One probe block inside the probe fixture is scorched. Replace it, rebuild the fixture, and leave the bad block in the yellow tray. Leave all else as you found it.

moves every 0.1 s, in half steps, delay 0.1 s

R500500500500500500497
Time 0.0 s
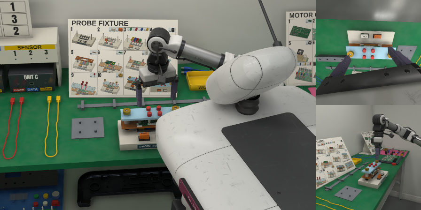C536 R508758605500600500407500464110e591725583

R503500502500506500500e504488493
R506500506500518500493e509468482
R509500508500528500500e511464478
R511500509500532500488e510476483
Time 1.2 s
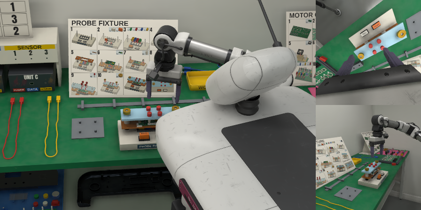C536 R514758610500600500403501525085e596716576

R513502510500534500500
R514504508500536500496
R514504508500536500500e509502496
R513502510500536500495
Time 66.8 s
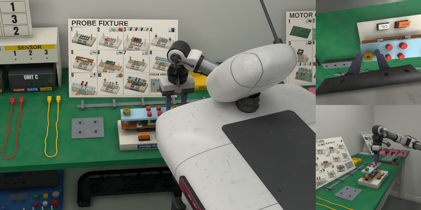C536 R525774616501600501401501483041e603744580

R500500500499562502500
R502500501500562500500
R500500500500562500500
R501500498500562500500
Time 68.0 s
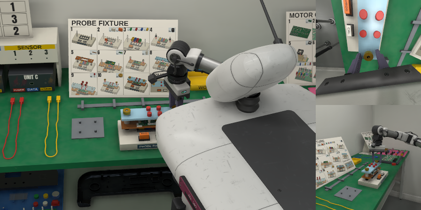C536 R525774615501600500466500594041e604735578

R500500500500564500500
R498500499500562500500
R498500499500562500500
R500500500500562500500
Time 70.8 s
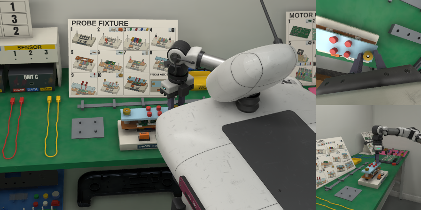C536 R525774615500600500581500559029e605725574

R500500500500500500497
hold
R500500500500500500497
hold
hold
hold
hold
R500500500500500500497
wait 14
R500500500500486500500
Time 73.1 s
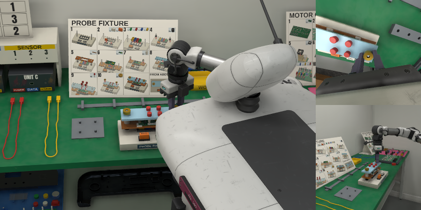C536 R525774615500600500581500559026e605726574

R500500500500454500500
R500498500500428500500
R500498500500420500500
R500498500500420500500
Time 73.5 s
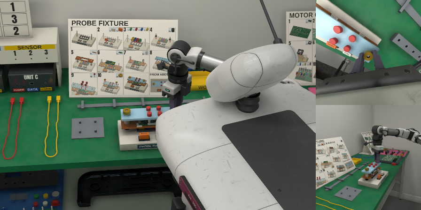C536 R525774615500600500554500584026e605728575

R500498500500420500500
R499498502500420500500
R499498502500420500500
R499500502500420500500
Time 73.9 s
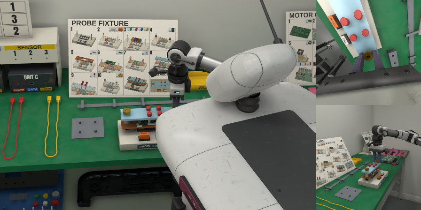C536 R525774615500600500497500600026e605732576

R500500500500418500500
R500500500500418500500
R500500500501420498500
R500500500501420498500
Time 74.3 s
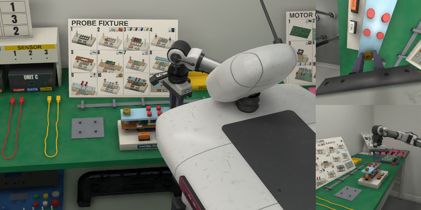C536 R525774616501600500441500581026e605736578

R500500500500420500500
R500500500500420500500
R500500500500420500500
R500500500498420499500
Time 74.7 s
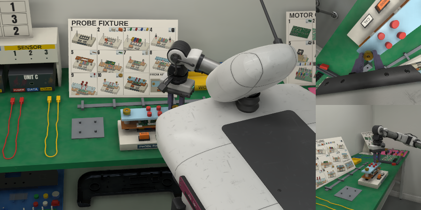C536 R525774616501600501406500534026e604740578

R500500500498420499500
R500500500500420500500
R500500500500418500500
R500500500501418498500
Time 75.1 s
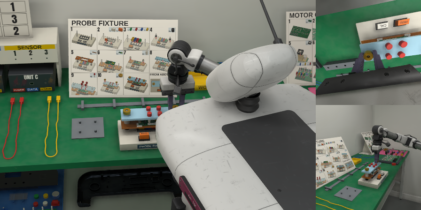C536 R525774616500600501403500475026e604743579

R500500500501434498500
R500500500500466500500
hold
hold
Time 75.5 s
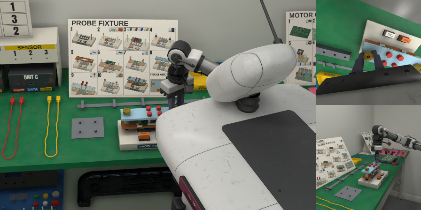C536 R525774616500600501420501441026e603745580

R500500500500500500500
hold
Re502488497
R500498500
Re502482497
R500500500e500500500
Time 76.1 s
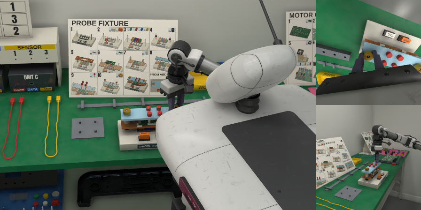C536 R525774616500600501420501441026e604743579

hold
hold
hold
hold
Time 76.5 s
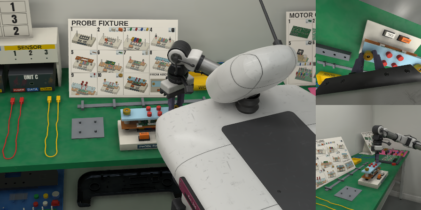C536 R525774616500600501420501441026e604743579

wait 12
R500500500500500500515
hold
hold
hold
hold
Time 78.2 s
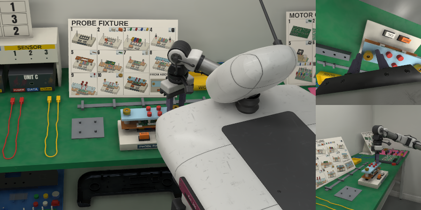C536 R525774616500600501420501441041e604743579

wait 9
R500500500500506500500
R500500500500528500500
R500500500500550500500
R500500500500562500500
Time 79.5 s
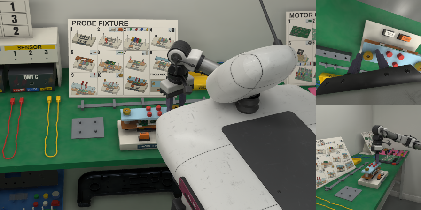C536 R525774616500600501415501448041e604743579

R501500498500564500500
R501500498500562500500
R500500500499562502500
R500500500499562502500
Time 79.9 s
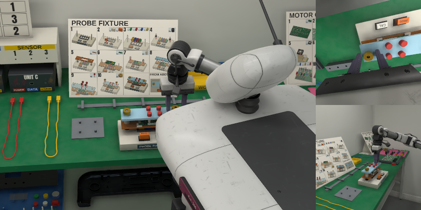C536 R525774615501600501400501491041e604740578

R502500501500562500500
R500500500500562500500
R500500500500562500500
R500498500500562500500
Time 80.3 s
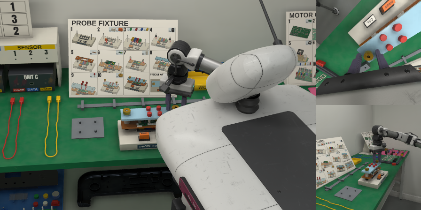C536 R525774616501600501407500537041e605737578

R500498500502562501500
R500500500502562501500
R500502500500562500500
R500500500500562500500
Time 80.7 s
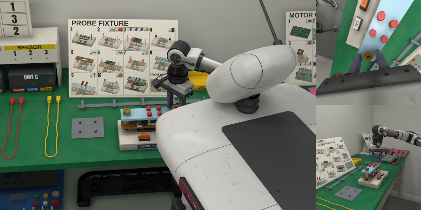C536 R525774615501600501433500575041e605734577

R500500500499562502500
R501500498499562502500
R500500500500562500500
R500500500500562500500
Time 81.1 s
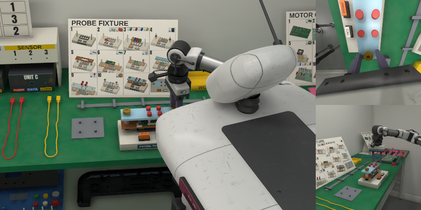C536 R525774615500600500474500597041e605730576

R500500500500562500500
R500500500500562500500
R500500500500562500500
R500498500500562500500
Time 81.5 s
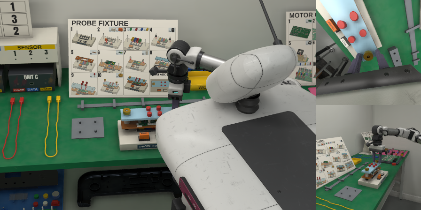C536 R525774615501600500520500598041e605726574

R500498500500562500500
R500500500502562501500
R500500500500562500500
R500500500500556500500
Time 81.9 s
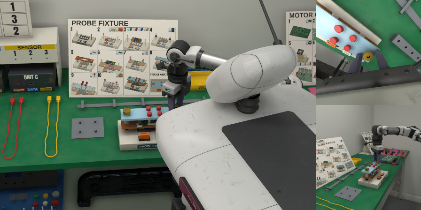C536 R525774615500600500562500579041e604722573

R500500500500534500500
hold
hold
R498500499
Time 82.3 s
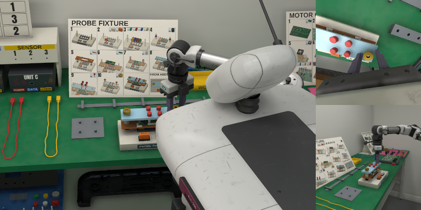C536 R525774615500600500581500559041e604719572

hold
hold
hold
R500500500500500500497
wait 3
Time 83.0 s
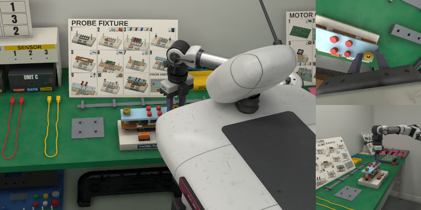C536 R525774615500600500580500560041e604719572

R500500500500500500497
hold
R500500500500500500497
hold
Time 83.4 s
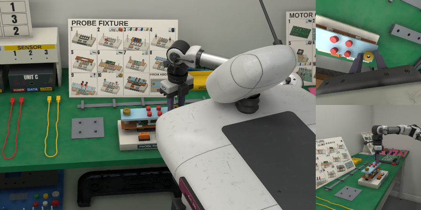C536 R525774615500600500580500560035e604719572

R500500500500500500497
hold
R500500500500500500497
hold
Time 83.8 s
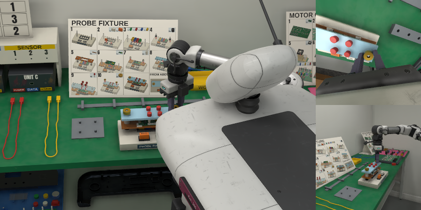C536 R525774615500600500580500560029e604719572

R500500500500500500497
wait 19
R500500500500492500500
R500500500500464500500
R500500500500436500500
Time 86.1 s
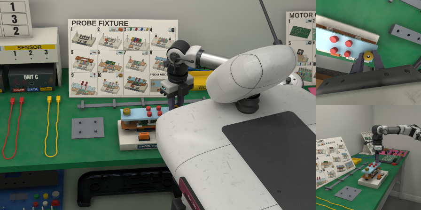C536 R525774615500600500579500561026e604720572

R500500500500422500500
R500500500500418500500
R500500500500420500500
R500500500500420500500
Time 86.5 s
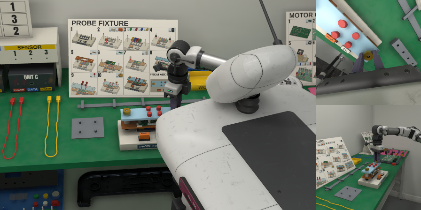C536 R525774615501600500537500593026e605725574

R500500500500420500500
R500500500500420500500
R500500500500420500500
R500500500500420500500
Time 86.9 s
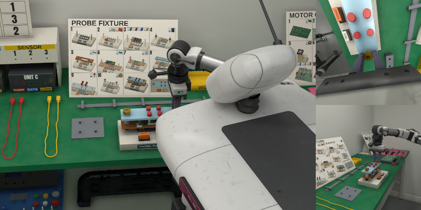C536 R525774615501600500479500598026e605730575

R500500500500418500500
R500500500500418500500
R500500500500420500500
R500500500501420498500
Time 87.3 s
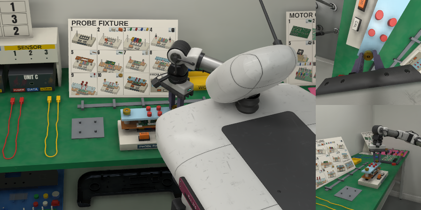C536 R525774616500600501427500568026e605734577

R500500500501420498500
R500500500500420500500
R500500500498420499500
R500500500498420499500
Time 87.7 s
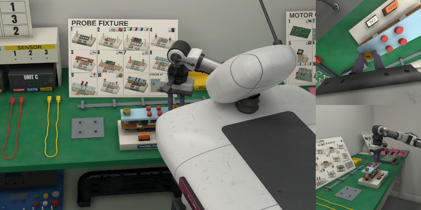C536 R525774616500600501401500516026e605738578

R500500500500420500500
R500500500500420500500
R500500500500426500500
R500500500500456500500
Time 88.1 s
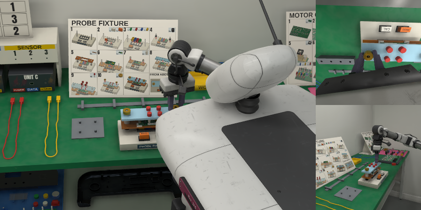C536 R525774616500600501409500458026e604742579

R500500500501484498500
hold
R500500500500500500500
R500500500500500500500
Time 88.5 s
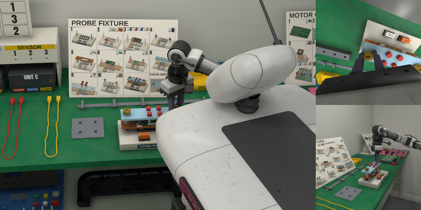C536 R525774616500600501420501440026e604742579

hold
R500498500e502486497
R500496500e503480495
R500500500e500502500
hold
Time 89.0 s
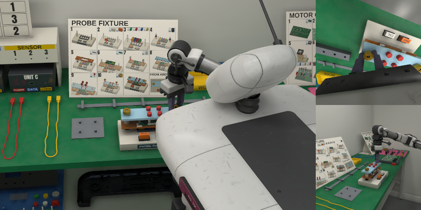C536 R525774616500600501420501440026e604740579

hold
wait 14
R500500500500500500515
hold
hold
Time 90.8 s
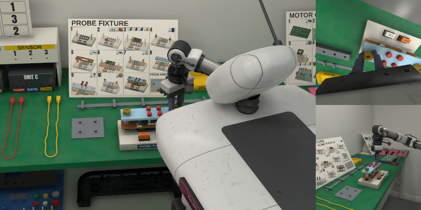C536 R525774616500600501420501440026e604742579

hold
hold
hold
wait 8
R500500500500510500500
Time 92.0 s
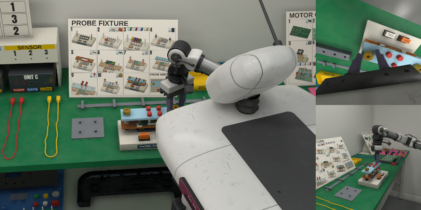C536 R525774616500600501420501440041e604742579

R500500500500534500500
R500500500500554500500
R500500500500562500500
R500500500500562500500
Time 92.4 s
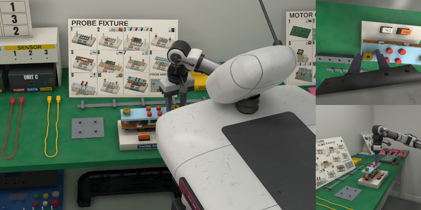C536 R525774616501600501406501465041e604740579

R500500500500562500500
R503500499500562500500
R503500499499562502500
R500500500501562503500
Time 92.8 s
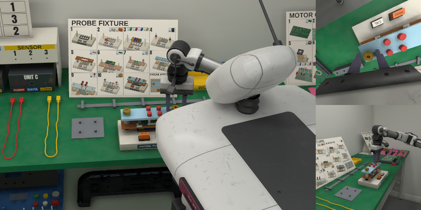C536 R525774616501600501401501510041e604737578

R500500500502562501500
R500500500500562500500
R500500500500562500500
R500500500500562500500
